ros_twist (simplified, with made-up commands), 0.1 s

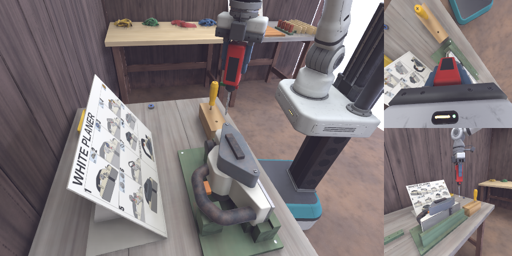R 497 314 324, 0 -1 -100, -92 38 0, 42. Base. Camera 620 842 537, -3 -78 -63, -100 0 4

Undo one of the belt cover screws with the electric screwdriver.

twist: {linear: {x: -0.004, y: 0.145, z: 0.093}, angular: {x: 0.05, y: 0.01, z: -0.77}}
gripper: {position: 0.031}
cmd_vel: {linear: {x: 0.000, y: 0.000}, angular: {z: 0.00}}
